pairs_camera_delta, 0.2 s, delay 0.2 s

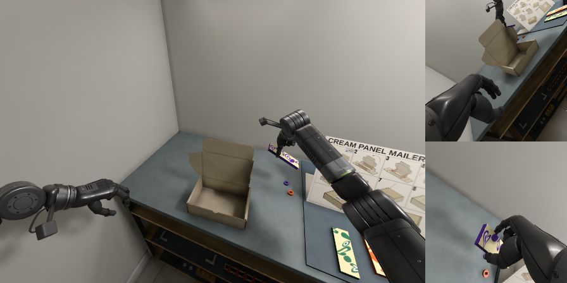R 299 42 729, -1 82 57, 43 -51 74, 29, tips 18 16 124, 20 75 126, 6 45 63, -10 43 55, -22 42 50. L -298 209 517, 14 72 68, -69 57 -45, 25, tips 15 -27 124, 24 -67 125, 6 -66 125, -10 -40 66, -22 -39 60. Base. Head 0 35. Camera 650, 0 -82 -57

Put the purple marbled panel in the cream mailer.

R: position x=-48 y=-13 z=+19 rotation rx=+0.4 ry=-3.5 rz=-2.7 grip=-15 thumb thumb_x=+5 thumb_y=+39 thumb_z=-13 index index_x=+0 index_y=-38 index_z=-15 middle middle_x=+0 middle_y=+0 middle_z=+0 ring ring_x=+0 ring_y=+0 ring_z=+0 little little_x=+0 little_y=+0 little_z=+0 | L: position x=-1 y=+0 z=+1 rotation rx=+0.0 ry=+0.0 rz=-0.1 grip=+1 thumb thumb_x=-1 thumb_y=+0 thumb_z=+0 middle middle_x=+0 middle_y=+0 middle_z=+0 ring ring_x=+0 ring_y=-1 ring_z=+0 little little_x=+1 little_y=+0 little_z=+0 | base forward=-1 left=+4 turn_left=-3.9
